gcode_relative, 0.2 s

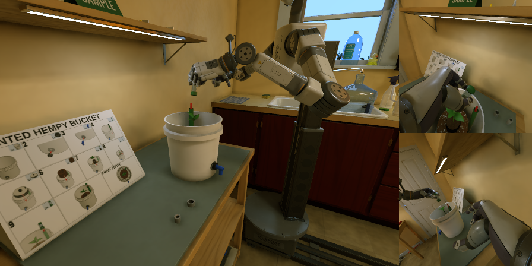R 426 52 342, -18 87 -46, 94 30 18, 55, tips 15 -1 125, 15 94 125, 6 44 74, -10 40 66, -21 39 59. L 530 422 379, 48 -55 -69, -84 -52 -17, 10, tips 14 -27 124, 16 -59 126, 7 -45 63, -10 -42 56, -22 -42 51. Base. Camera 419 1206 456, 11 -93 -34, -99 -11 1

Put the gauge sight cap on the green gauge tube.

T2 G91 G1 X7.8 Y-21.6 Z-9.2 A-7.5 B0.4 C2.5 S0.0
